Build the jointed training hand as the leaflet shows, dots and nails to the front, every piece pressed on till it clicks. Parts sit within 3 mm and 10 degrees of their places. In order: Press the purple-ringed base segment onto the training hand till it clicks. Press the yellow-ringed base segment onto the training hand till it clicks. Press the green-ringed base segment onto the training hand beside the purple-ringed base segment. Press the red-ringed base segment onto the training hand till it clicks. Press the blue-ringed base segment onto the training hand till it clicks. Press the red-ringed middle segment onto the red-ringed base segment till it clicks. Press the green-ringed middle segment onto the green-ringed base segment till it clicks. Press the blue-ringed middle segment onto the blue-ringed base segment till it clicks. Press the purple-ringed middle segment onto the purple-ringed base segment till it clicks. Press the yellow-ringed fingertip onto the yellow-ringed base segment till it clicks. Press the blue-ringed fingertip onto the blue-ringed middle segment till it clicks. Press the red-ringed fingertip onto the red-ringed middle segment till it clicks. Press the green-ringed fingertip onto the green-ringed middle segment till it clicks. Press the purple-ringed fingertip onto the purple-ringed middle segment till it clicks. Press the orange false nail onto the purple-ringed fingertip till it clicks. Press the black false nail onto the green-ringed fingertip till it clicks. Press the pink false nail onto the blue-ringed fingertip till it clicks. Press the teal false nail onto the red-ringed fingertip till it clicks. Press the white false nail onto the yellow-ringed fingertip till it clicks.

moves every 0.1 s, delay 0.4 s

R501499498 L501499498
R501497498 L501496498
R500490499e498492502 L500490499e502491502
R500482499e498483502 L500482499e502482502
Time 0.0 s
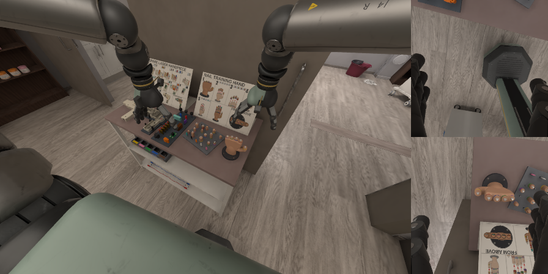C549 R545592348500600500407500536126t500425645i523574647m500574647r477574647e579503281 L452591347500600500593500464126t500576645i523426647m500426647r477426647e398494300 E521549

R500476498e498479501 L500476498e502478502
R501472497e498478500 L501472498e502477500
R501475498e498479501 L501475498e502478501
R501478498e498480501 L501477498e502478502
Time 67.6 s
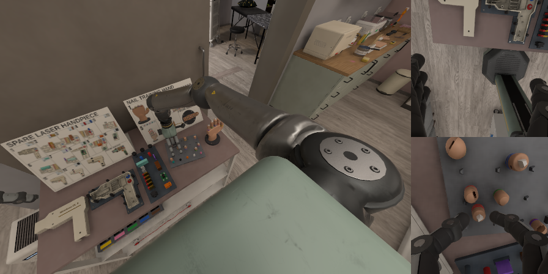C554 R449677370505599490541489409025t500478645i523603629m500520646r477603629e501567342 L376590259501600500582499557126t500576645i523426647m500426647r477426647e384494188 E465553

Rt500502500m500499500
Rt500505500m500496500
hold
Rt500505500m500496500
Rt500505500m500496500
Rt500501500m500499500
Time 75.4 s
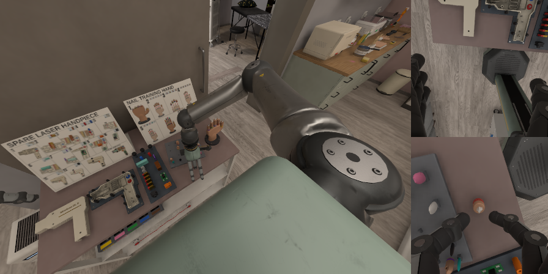C553 R483674335501600493516493402024t500478645i523602629m500520646r477599632e542561355 L376590259501600500582499557126t500576645i523426647m500426647r477426647e384494188 E465553

R501495499501510500500r500502498
Rr500501499
R500499500500500500500
Rr500502498
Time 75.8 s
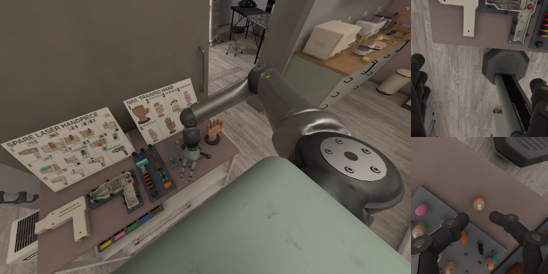C554 R483671334498600496461495408025t500478645i523602629m500520646r477601631e547563355 L376590259501600500582499557126t500576645i523426647m500426647r477426647e384494188 E465553

R501500499
R501505499
R501510499
R501515499
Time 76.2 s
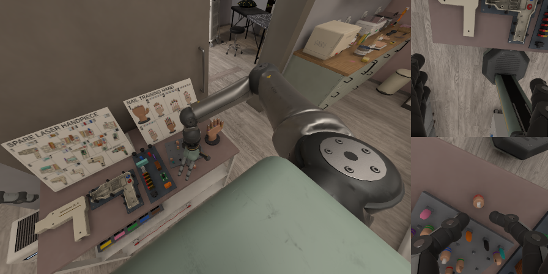C554 R483670334498600497453496412025t500478645i523602629m500520646r477601631e547563355 L376590259501600500582499557126t500576645i523426647m500426647r477426647e384494188 E465553

R501518499500500500500
R501518499
R500515500
R500510500
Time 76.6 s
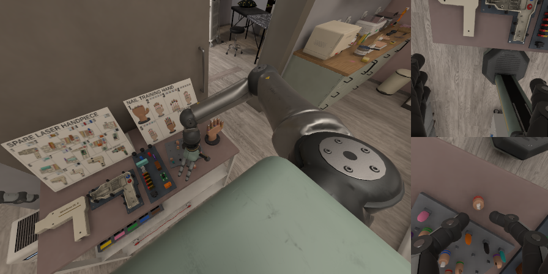C553 R483672334498600496453496412025t500478645i523602629m500520646r477601631e547564354 L376590259501600500582499557126t500576645i523426647m500426647r477426647e384494188 E465553

R501506499t500502500m500499500r500502498
Rt500505500m500496500
hold
Rt500505500m500496500
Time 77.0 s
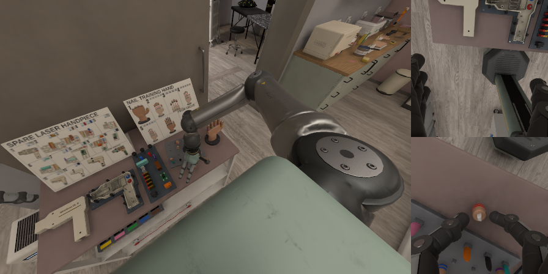C554 R483680334498600496453496412025t500478645i523602629m500520646r477601631e545569354 L376590259501600500582499557126t500576645i523426647m500426647r477426647e384494188 E465553

Rt500505500m500496500
Rt500501500m500499500
Rt500503499i500499501m500495498r500502498
R501500499t500506497i500496504m500490496r500499501
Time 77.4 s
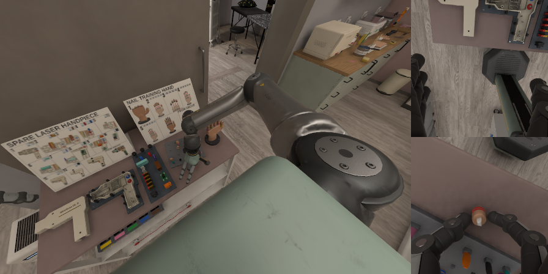C554 R483682334498600496453496412019t500481645i523602629m500517646r477600631e545570353 L376590259501600500582499557126t500576645i523426647m500426647r477426647e384494188 E465553

R501499499t500508497i500494505m500487495r500495504
R501493500i500494505r500493505
R501484500t500508497i500494505m500487495r500493505e500489502
R501472500500498500500i500494505r500493505e501482503
R502461502500495500500i500493505r500493504e506478503
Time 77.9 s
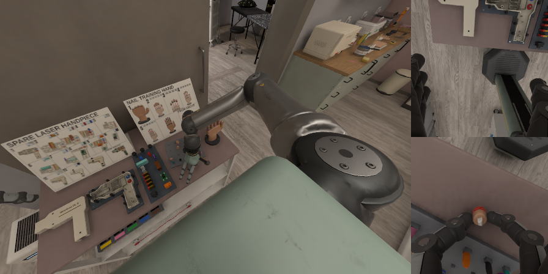C554 R483682334498600496453496412015t500483645i523601630m500516646r477599632e545570353 L376590259501600500582499557126t500576645i523426647m500426647r477426647e384494188 E465553

R506455509500491500500r500493504e512472503
R511454516500486500500
R517458524499482499500i500496502r500494503
R521463531499479499500i500496503r500494503
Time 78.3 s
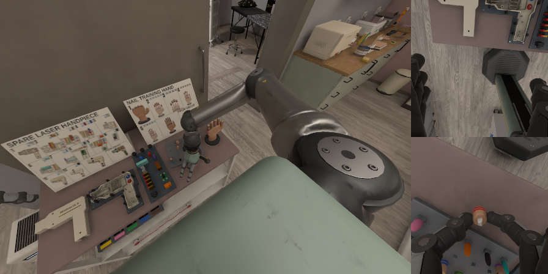C554 R483675334498600496454496411014t500484645i523595636m500515646r477591638e546566354 L376590259501600500582500557126t500576645i523426647m500426647r477426647e384494188 E465553

R524470537500477500500i500495503
R525475539500476500500i500497502r500496502
R526477540500475500500i500501499
R525477539500475500500i500501499e515479495
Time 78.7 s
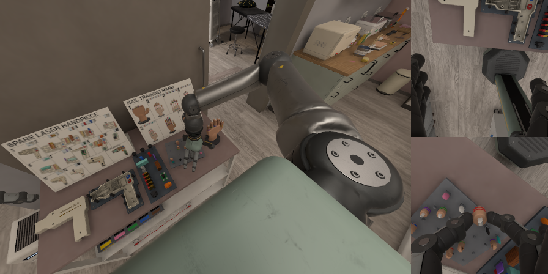C553 R488656341499600496472496404014t500484645i523588640m500515646r477584642e554553355 L376590259501600500582499557126t500576645i523426647m500426647r477426647e384494188 E465553

R526476539500476499500e510475495
R525475540501477500500i500498501e508481495
R526477539501479500500i500497502e509486495
R525478538501481500500e504490497
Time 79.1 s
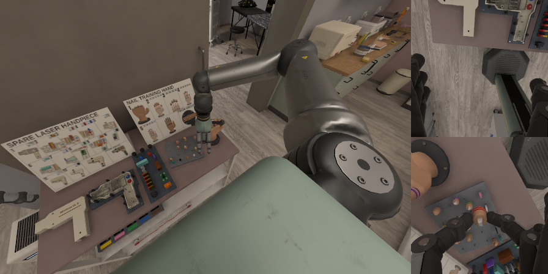C554 R498644358500600495509495400014t500484645i523584643m500515646r477579645e566546352 L376590259501600500582499557126t500576645i523426647m500426647r477426647e384494188 E465553

R522482533500486499500e502492498
R517486526500490500500i500500499
R512493518501494500500
R508499511501497499500i500500499
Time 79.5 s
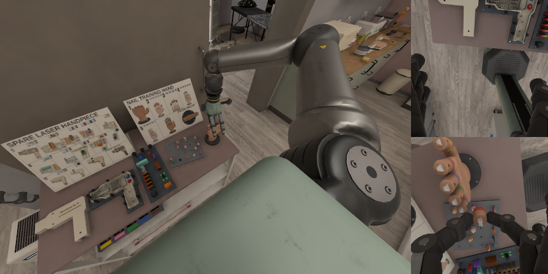C554 R509634376501600496542496409014t500484645i523584643m500515646r477578645e571537350 L376590259501600500582499557126t500576645i523426647m500426647r477426647e384494188 E465553

R504500505i500496502
hold
hold
hold
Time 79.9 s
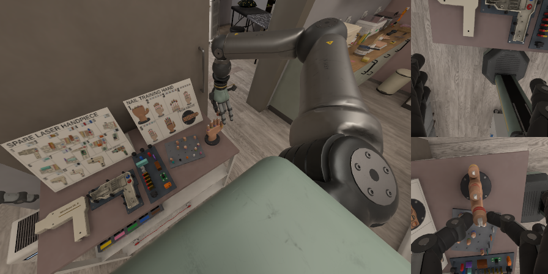C554 R517629388502600496556496417014t500484645i523582643m500515646r477578645e572535349 L376590259501600500582500557126t500576645i523426647m500426647r477426647e384494188 E465553

hold
hold
R499499498
hold
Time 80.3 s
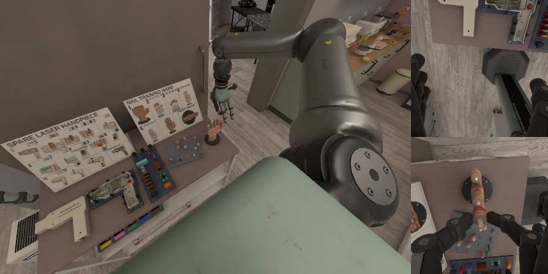C554 R518629390503600496557496418014t500484645i523578645m500515646r477578645e572535349 L376590259501600500582500557126t500576645i523426647m500426647r477426647e384494188 E465553

hold
hold
R501504499
R501510499
R501513499
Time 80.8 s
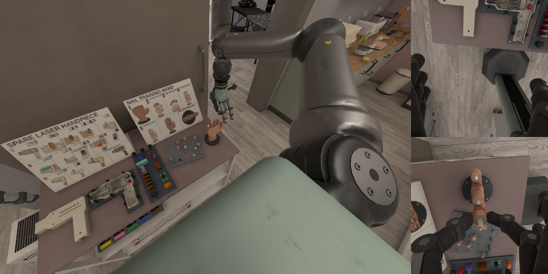C554 R518629389503600497557496418014t500484645i523578645m500515646r477578645e572535349 L376590259501600500582500557126t500576645i523426647m500426647r477426647e384494188 E465553

R500513499500499501500
R500512499
R501509499
R501506499500500500500
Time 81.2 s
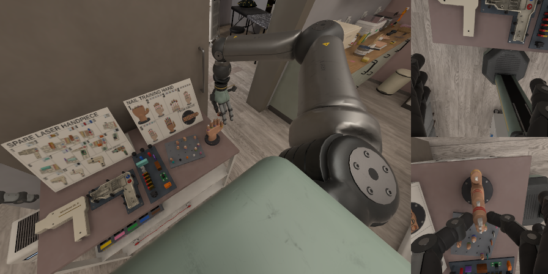C554 R518632389503600496557496418014t500484645i523578645m500515646r477578645e571536350 L376590259501600500582500557126t500576645i523426647m500426647r477426647e384494188 E465553

R500505499
hold
hold
hold
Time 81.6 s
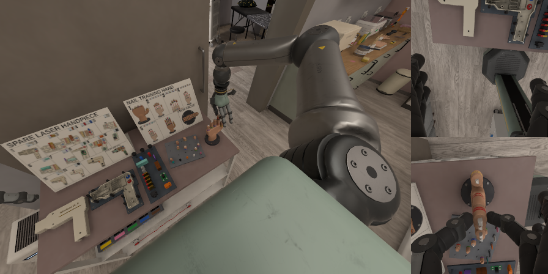C554 R518637389502600496558496418014t500484645i523578645m500515646r477578645e571539350 L376590259501600500582500557126t500576645i523426647m500426647r477426647e384494188 E465553

R501500498t500513494i500502499m500480491r500502499
R501503499t500520490m500470484
R500506499t500521490i500501499m500469484r500501499
R500507499t500520491r500499500
R501508499i500499500m500469484
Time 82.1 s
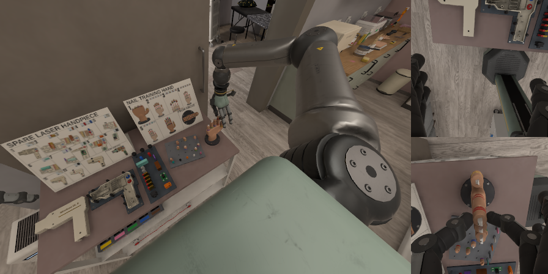C554 R518638389502600496558496418014t500484645i523578645m500515646r477578645e571539350 L376590259501600500582500557126t500576645i523426647m500426647r477426647e384494188 E465553

R501508499
R502508499
hold
hold
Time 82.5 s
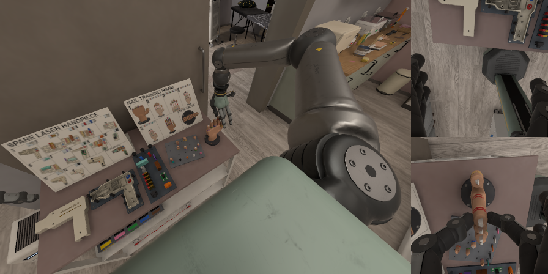C553 R517639390502600496558496418012t500486644i523579644m500515645r477579645e570540351 L376590259501600500582499557126t500576645i523426647m500426647r477426647e384494189 E465553

R501501500t500510496m500484494
R501502499t500501500m500499500
R501502499t500499500m500501500
R502500498
Rt500499500
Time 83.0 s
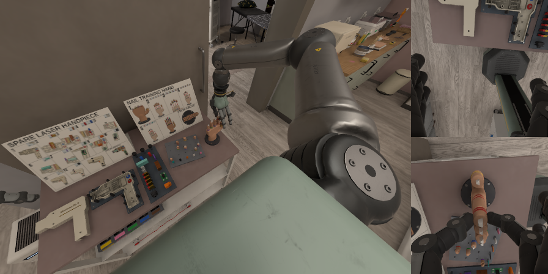C553 R517640390502600497558496418012t500485644i523578645m500515645r477578645e570540351 L376590260501600500582499557126t500576645i523426647m500426647r477426647e384494189 E465553

Rt500499500m500500499
Rt500499500
hold
hold
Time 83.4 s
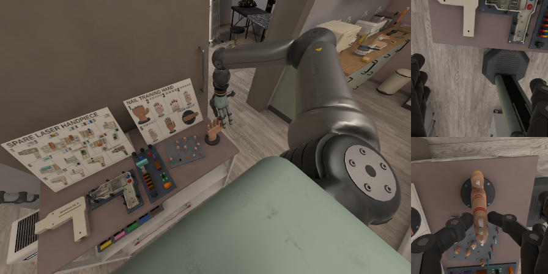C554 R517639389502600496558496418016t500484644i523578645m500517646r477578645e571540350 L376590259501600500582500557126t500576645i523426647m500426647r477426647e384494188 E465553

Rt500500499
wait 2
R500492499
R498485498
R489482490500502500500
R479486481500504500500t500499501i500507497m500500501r500507497
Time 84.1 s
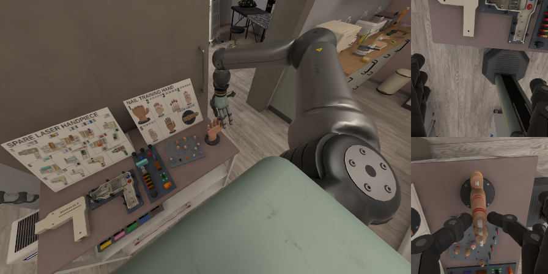C554 R518640389502600496558496418018t500482644i523578645m500517645r477578645e571540350 L376590259501600500582500557126t500576645i523426647m500426647r477426647e384494188 E465553

R470499474500506499500t500498501i500515492m500501501r500515492
R464512469500508499500t500497501i500516490m500502501r500516490
R463520469500509500500t500497501i500513491m500502501r500513491e475506507
R463523470500510500500i500511492m500502501r500511492
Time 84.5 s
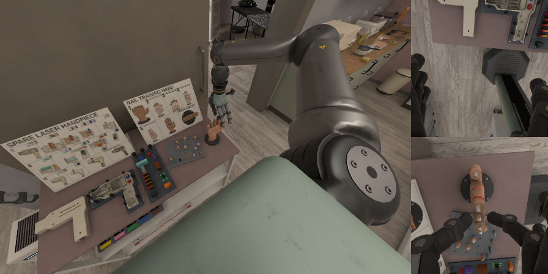C554 R514634387502600496556496417018t500482643i523578645m500517645r477578645e571538350 L376590259501600500582500557126t500576645i523426647m500426647r477426647e383494188 E465553

R466527471500510500500
R470532472500510501500i500505496m500501500r500505496
R477538478500509501500
R483543485500508500500
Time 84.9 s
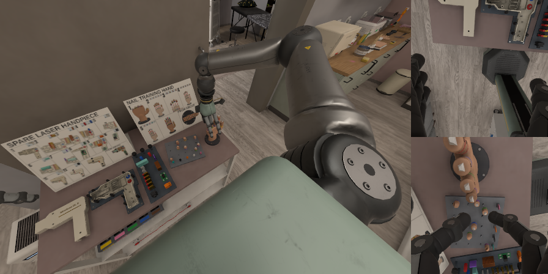C554 R499640374502600496545496411022t500479644i523596635m500519646r477595635e563540353 L376590259501600500582500557126t500576645i523426647m500426647r477426647e384494188 E465553

R490540491500507500500
R495533495500505501500
R499524498
R501515499
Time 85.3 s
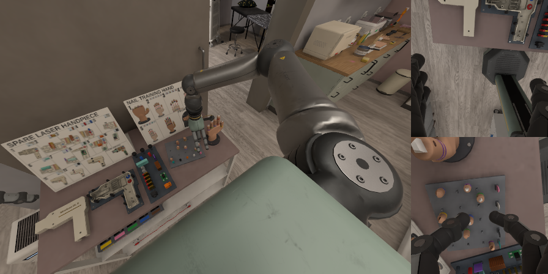C554 R487656364502600496532495405024t500479645i523602630m500520647r477602630e551548355 L376590259501600500582500557126t500576645i523426647m500426647r477426647e384494188 E465553

R501507499501500500500
hold
hold
hold
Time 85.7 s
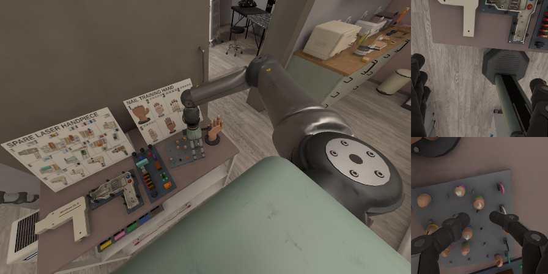C554 R484669362502600495526495404024t500479645i523602630m500520647r477602629e545557355 L376590259501600500582500557126t500576645i523426647m500426647r477426647e384494188 E465553

hold
hold
R502499500
hold
hold
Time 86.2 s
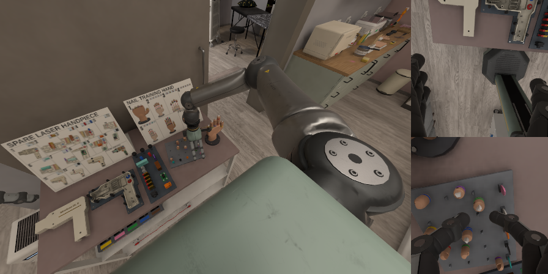C554 R484670362502600496526496403024t500479645i523602630m500520647r477602629e545558355 L376590259501600500582499557126t500576645i523426647m500426647r477426647e384494188 E465553

hold
R500506499e494502500
R500512498e494505499
R500516498e493510499
R500516499500500501500e494509499
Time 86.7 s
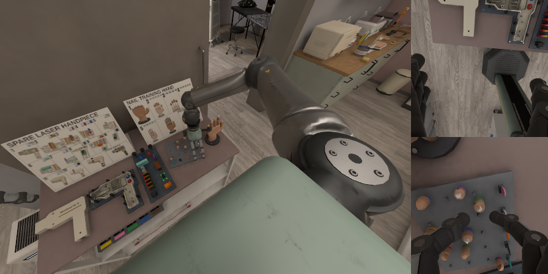C554 R484670362502600496526496403024t500479645i523602630m500520647r477602629e545558355 L376590259501600500582499557126t500576645i523426647m500426647r477426647e384494188 E465553

R502513499
R501507500t500501500m500498500
R501504499t500505500m500495500
hold
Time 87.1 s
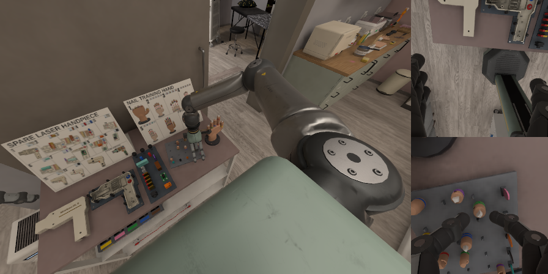C554 R484676362502600496526495403024t500479645i523602630m500520647r477602629e543560355 L376590259501600500582499557126t500576645i523426647m500426647r477426647e384494188 E465553

Rm500495500
Rt500505500m500495500
Rt500501500m500498499
Rt500503498i500499500m500494497r500498501
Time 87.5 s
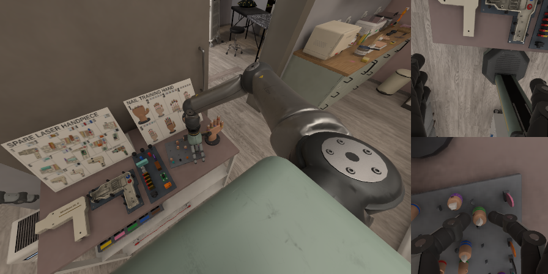C554 R484679362501600496526496403019t500481645i523602630m500518647r477602629e542562355 L376590259501600500582500557126t500576645i523426647m500426647r477426647e384494188 E465553

Rt500506497i500497503m500489495r500495504
R501498499t500508497i500494505m500487495r500494505
R501493499i500493505m500488496r500494505
R500484499500501500500i500493505r500494505
R501472500500506500500i500493505r500493505
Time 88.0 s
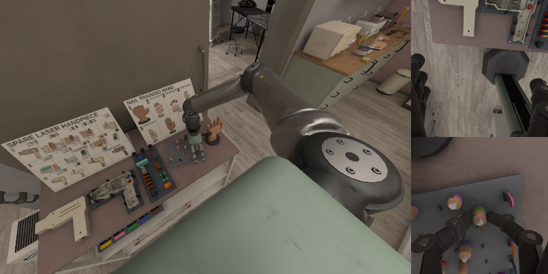C554 R484679362501600496526496403015t500483645i523601631m500515647r477602630e542562355 L376590259501600500582499557126t500576645i523426647m500426647r477426647e384494188 E465553

R503461501500514500500i500493504r500493504
R506458503500527500500i500494504r500493504
R509458506499539500500i500496503r500493504
R512463509499544500500i500496502r500493504e521487499
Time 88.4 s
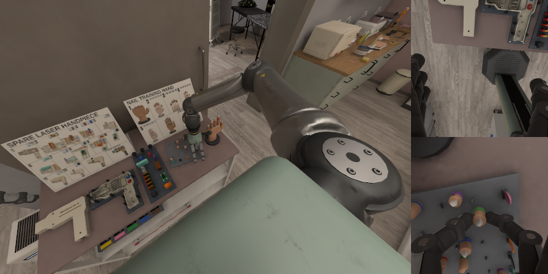C554 R484676362501600496525496403013t500484644i523593637m500514646r477595636e543561355 L376590259501600500582499557126t500576645i523426647m500426647r477426647e384494188 E465553

R515468511500546499500i500499500r500493504e519489497
R516472513500546499500e519491498
R516475514500545500500i500498501r500496502e518487497
R518476515499546500500e516483496
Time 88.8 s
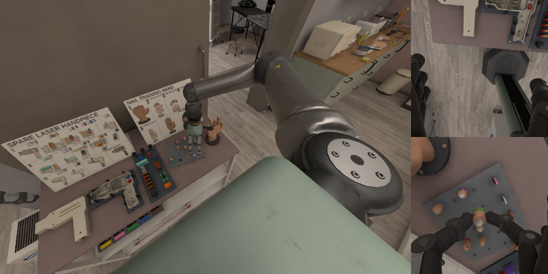C554 R486659364499600496487496401013t500484644i523586642m500514646r477586641e552554355 L376590259501600500582499557126t500576645i523426647m500426647r477426647e384494188 E465553

R520477515499546500500e516483495
R521476516500545500500e515486495
R522475518500544499500e514485495
R521476518500539499500e512486495
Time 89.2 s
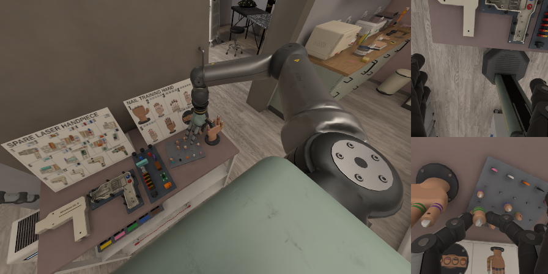C554 R493646369497600497426496433013t500484644i523584642m500514646r477580644e562548353 L376590259501600500582499557126t500576645i523426647m500426647r477426647e384494188 E465553

R519479515500530500500e509487495
R514483511500519500500e506488496
R510489507500509500500
R505495502500503499500
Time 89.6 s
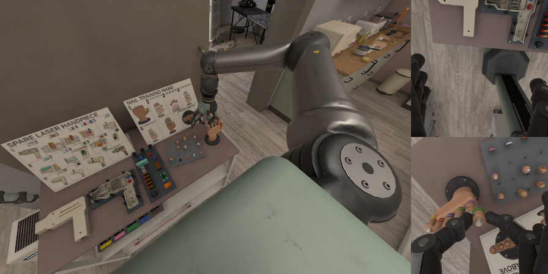C554 R502636377496600499400496495013t500484644i523582644m500514646r477578645e569541351 L376590259501600500582500557126t500576645i523426647m500426647r477426647e384494188 E465553

R502497500
hold
hold
hold
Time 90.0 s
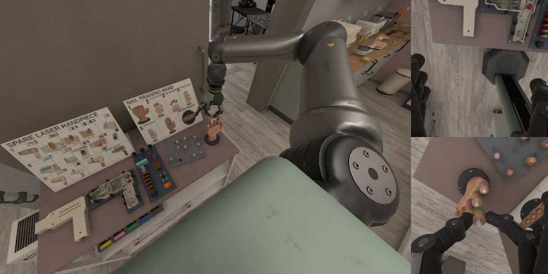C554 R508629382495600500404496526013t500484644i523581644m500514646r477578645e574537349 L376590259501600500582500557126t500576645i523426647m500426647r477426647e384494188 E465553

hold
R500500499
hold
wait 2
R500504498
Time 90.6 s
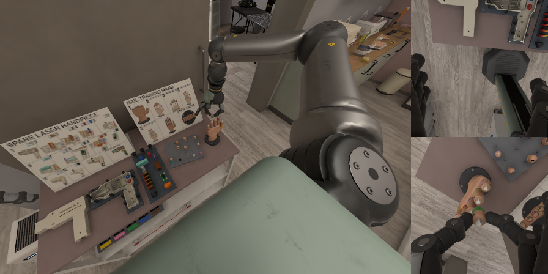C554 R508628383496600500404496527013t500484644i523581644m500514646r477578645e573536349 L376590259501600500582500557126t500576645i523426647m500426647r477426647e384494188 E465553

R499510498501499501500
R499513498501498500500
R500513499500498500500
R500512499
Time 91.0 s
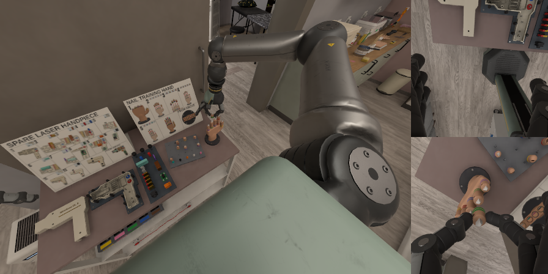C554 R508629383496600500404496527013t500484644i523581644m500514646r477578645e573537349 L376590259501600500582500557126t500576645i523426647m500426647r477426647e384494188 E465553

R501510499
R501507499
R501504499
hold
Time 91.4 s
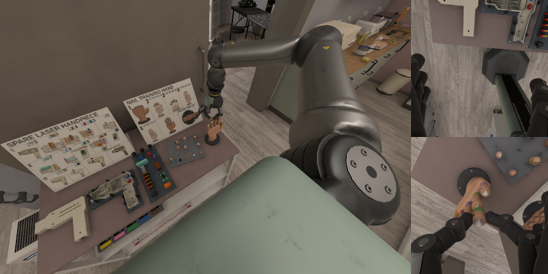C554 R508634383496600501403496525013t500484644i523581644m500514646r477578645e573539350 L376590259501600500582500557126t500576645i523426647m500426647r477426647e384494188 E465553

hold
hold
R500501499t500513494i500501499m500481491r500502499
R500504499t500520490m500471484
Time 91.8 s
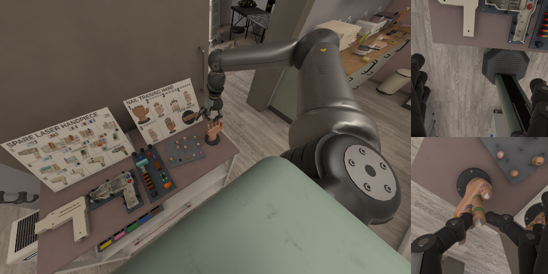C554 R508638383496600501403496525013t500484644i523581644m500514646r477578645e572540350 L376590259501600500582500557126t500576645i523426647m500426647r477426647e384494188 E465553

R500505499t500521490i500499500m500470483r500501499
R500506498i500497501m500470484r500499500
R500508499
R501508499i500497501r500499501
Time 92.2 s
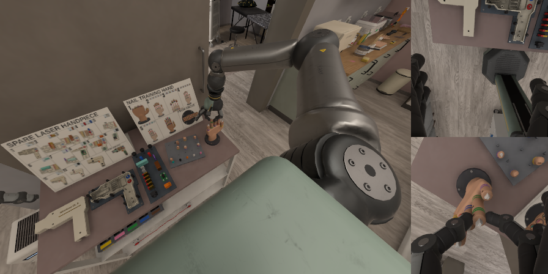C554 R508638383496600501403496525012t500484644i523582644m500514646r477579645e572541350 L376590259501600500582500557126t500576645i523426647m500426647r477426647e384494188 E465553

hold
R500507499
hold
R500507499500500500500
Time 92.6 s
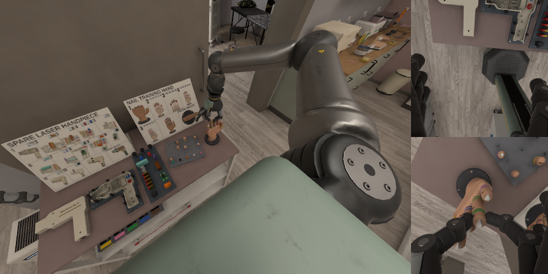C553 R508639383496600501403496525011t500485643i523579644m500513645r477579645e572541351 L376590260501600500582499557126t500576645i523426647m500426647r477426647e383494189 E465553

hold
R500501500t500510496m500484493
R500502499t500501500m500499500
Rt500499500m500501500
R500501498
R500500498
Rt500499500m500501500
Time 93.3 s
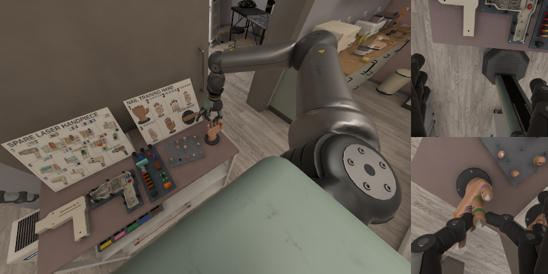C553 R508639383496600501403496524011t500484644i523578645m500513645r477578645e572541351 L375590260501600500582499557126t500576645i523426647m500426647r477426647e383494189 E465553

R500499499
hold
Rt500500499
hold
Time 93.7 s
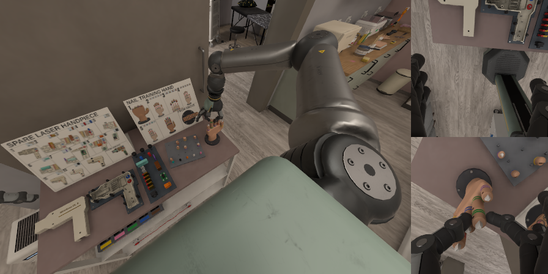C554 R508639383496600501403496524017t500481644i523578645m500516646r477578645e572541350 L376590259501600500582500557126t500576645i523426647m500426647r477426647e384494188 E465553

hold
R501492499
R499483498t500501500
R494475495500502500500
R487474492500504501500t500500501i500506497m500501500r500506497
R476495488501507502500t500499501i500515492m500502500r500514492
R467521483501509503500t500497501i500517491m500504500r500514492
R465536482501511503500t500497501i500513492m500504501r500513491e474514509
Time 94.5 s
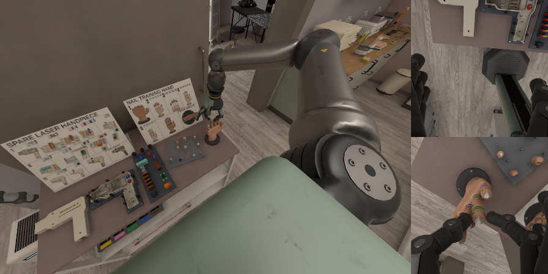C554 R508636382496600501403496525017t500481643i523578645m500516646r477578645e573540350 L376590259501600500582500557126t500576645i523426647m500426647r477426647e384494188 E465553

R467539484502512504500t500497501i500511492r500511491e473517508
R468540484502513504500i500505496r500509493e474520507
R469540483502513504500r500507495e473523506
R469539483503512504500i500504496e471523505
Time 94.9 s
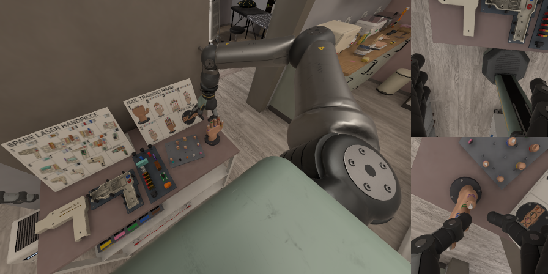C553 R498634378493600503406493534019t500481644i523591638m500518646r477589639e568540351 L376590259501600500582500557126t500576645i523426647m500426647r477426647e384494188 E465553

R469537484503511504500
R473534486502509503500i500503497
R478527489501506502500r500501499
R485518491501503502500
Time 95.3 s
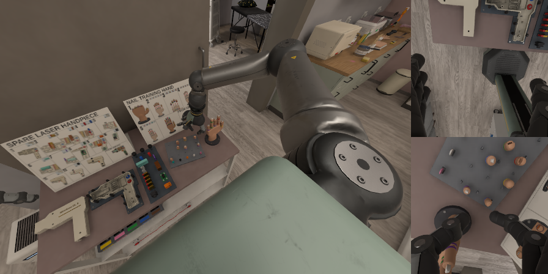C554 R483652371490599507415488551024t500478645i523599632m500520647r477602630e557548354 L376590259501600500582500557126t500576645i523426647m500426647r477426647e384494188 E465553

R491511494r500502498
R497505497
Ri500504496
hold
